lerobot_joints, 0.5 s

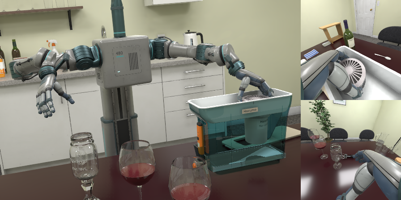R joints 135 96 54 113 50 70 -125, 551 -405 282, 31 40 -86, 75 -66 -3, 93, tips 15 -20 117, 22 114 113, 4 115 117, -12 115 114, -28 111 91. L joints 83 31 104 57 -112 -80 119, 791 246 235, 37 -27 -89, -55 -83 2, 92, tips 15 2 122, 20 -108 116, 4 -102 123, -13 -101 120, -28 -98 100. Torso joints 796. Camera 1823 -589 572, -90 37 -23, 40 91 -8
{"right_j1.pos": 135.5, "right_j2.pos": 95.9, "right_j3.pos": 54.3, "right_j4.pos": 112.9, "right_j5.pos": 50.3, "right_j6.pos": 70.3, "right_j7.pos": -125.4, "right_grip.pos": 100, "right_thumb_x.pos": 14.8, "right_thumb_y.pos": -19.8, "right_thumb_z.pos": 116.9, "right_index_x.pos": 21.6, "right_index_y.pos": 114.1, "right_index_z.pos": 112.9, "right_middle_x.pos": 3.9, "right_middle_y.pos": 115.1, "right_middle_z.pos": 117.3, "right_ring_x.pos": -12.4, "right_ring_y.pos": 115.3, "right_ring_z.pos": 113.6, "right_little_x.pos": -28.1, "right_little_y.pos": 110.8, "right_little_z.pos": 91.3, "left_j1.pos": 83.4, "left_j2.pos": 30.6, "left_j3.pos": 103.5, "left_j4.pos": 56.6, "left_j5.pos": -112.4, "left_j6.pos": -79.8, "left_j7.pos": 119.0, "left_grip.pos": 98, "left_thumb_x.pos": 15.4, "left_thumb_y.pos": 1.6, "left_thumb_z.pos": 122.3, "left_index_x.pos": 20.4, "left_index_y.pos": -107.8, "left_index_z.pos": 115.6, "left_middle_x.pos": 4.0, "left_middle_y.pos": -102.3, "left_middle_z.pos": 122.8, "left_ring_x.pos": -12.9, "left_ring_y.pos": -100.6, "left_ring_z.pos": 119.8, "left_little_x.pos": -27.8, "left_little_y.pos": -98.4, "left_little_z.pos": 99.6, "t1.pos": 795.7}

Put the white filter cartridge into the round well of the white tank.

{"right_j1.pos": 135.5, "right_j2.pos": 96.2, "right_j3.pos": 54.4, "right_j4.pos": 113.1, "right_j5.pos": 50.3, "right_j6.pos": 70.4, "right_j7.pos": -125.6, "right_grip.pos": 100, "right_thumb_x.pos": 14.8, "right_thumb_y.pos": -20.0, "right_thumb_z.pos": 116.9, "right_index_x.pos": 21.5, "right_index_y.pos": 113.3, "right_index_z.pos": 112.9, "right_middle_x.pos": 3.9, "right_middle_y.pos": 114.9, "right_middle_z.pos": 117.3, "right_ring_x.pos": -12.3, "right_ring_y.pos": 115.3, "right_ring_z.pos": 113.6, "right_little_x.pos": -28.1, "right_little_y.pos": 110.9, "right_little_z.pos": 91.3, "left_j1.pos": 82.7, "left_j2.pos": 30.9, "left_j3.pos": 103.8, "left_j4.pos": 57.2, "left_j5.pos": -113.1, "left_j6.pos": -79.7, "left_j7.pos": 119.4, "left_grip.pos": 82, "left_thumb_x.pos": 13.4, "left_thumb_y.pos": -13.4, "left_thumb_z.pos": 123.3, "left_index_x.pos": 20.6, "left_index_y.pos": -106.3, "left_index_z.pos": 116.1, "left_middle_x.pos": 4.0, "left_middle_y.pos": -94.3, "left_middle_z.pos": 123.8, "left_ring_x.pos": -11.0, "left_ring_y.pos": -97.6, "left_ring_z.pos": 120.8, "left_little_x.pos": -27.9, "left_little_y.pos": -98.9, "left_little_z.pos": 100.3, "t1.pos": 795.7}
